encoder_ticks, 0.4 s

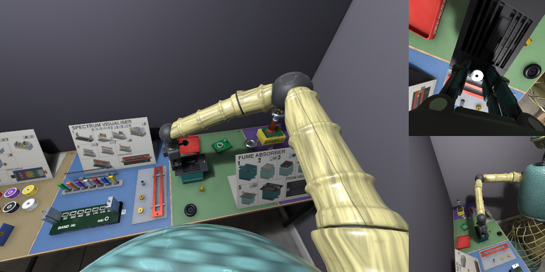R joints 97 2 61 99 -86 -61 -21, 600 210 132, -1 0 -100, -92 -40 1, 36. Torso joints 832. Base. Head 6 46. Camera 130 8 849, 69 7 -72, 10 -99 0
3156,2076,2742,3169,1072,1359,1814,36,832,0,0,2048,2114,2570

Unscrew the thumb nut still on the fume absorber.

3171,2070,2728,3172,1083,1377,2362,36,829,0,0,2048,2115,2570
